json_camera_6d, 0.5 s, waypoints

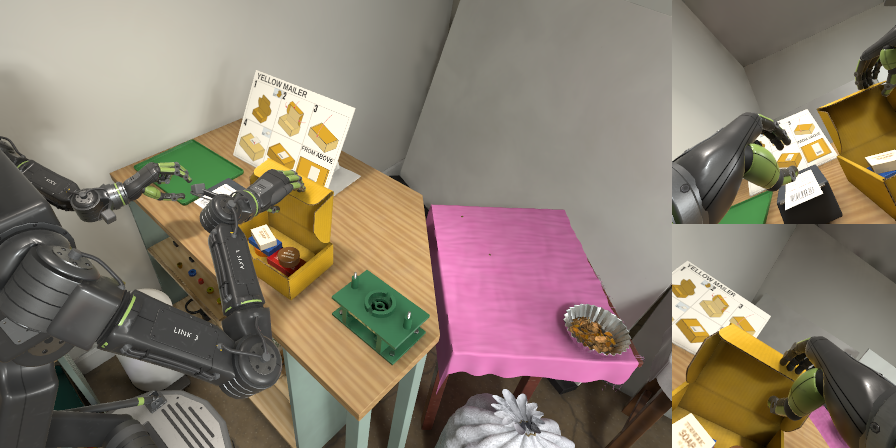R -126 -66 1071, 29 25 92, 51 -86 7, 50, tips 15 14 124, 21 80 125, 4 79 126, -12 80 121, -27 82 109. L -399 -96 1178, 76 19 62, -39 90 21, 32, tips 15 -23 125, 23 -71 125, 6 -70 125, -10 -40 67, -21 -39 60. Base. Camera 883, 0 -75 -67
{"right": {"position": [-0.126, -0.066, 1.071], "rotation": [-0.810, -0.449, 0.378, 0.508, -0.859, 0.068], "gripper": 0.050, "thumb": [0.015, 0.014, 0.124], "index": [0.021, 0.080, 0.125], "middle": [0.004, 0.079, 0.126], "ring": [-0.012, 0.080, 0.121], "little": [-0.027, 0.082, 0.109]}, "left": {"position": [-0.399, -0.096, 1.178], "rotation": [0.518, 0.400, -0.756, -0.389, 0.897, 0.208], "gripper": 0.032, "thumb": [0.015, -0.023, 0.125], "index": [0.023, -0.071, 0.125], "middle": [0.006, -0.070, 0.125], "ring": [-0.010, -0.040, 0.067], "little": [-0.021, -0.039, 0.060]}, "base": [0.000, 0.000, 0.000]}

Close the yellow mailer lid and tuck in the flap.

{"right": {"position": [-0.111, -0.120, 1.039], "rotation": [-0.776, -0.432, 0.459, 0.608, -0.707, 0.363], "gripper": 0.051, "thumb": [0.015, 0.014, 0.124], "index": [0.021, 0.080, 0.125], "middle": [0.004, 0.079, 0.125], "ring": [-0.013, 0.079, 0.122], "little": [-0.027, 0.082, 0.109]}, "left": {"position": [-0.399, -0.096, 1.178], "rotation": [0.517, 0.399, -0.757, -0.388, 0.898, 0.208], "gripper": 0.032, "thumb": [0.015, -0.023, 0.125], "index": [0.023, -0.071, 0.125], "middle": [0.006, -0.070, 0.125], "ring": [-0.010, -0.040, 0.067], "little": [-0.021, -0.039, 0.060]}, "base": [0.000, 0.000, 0.000]}
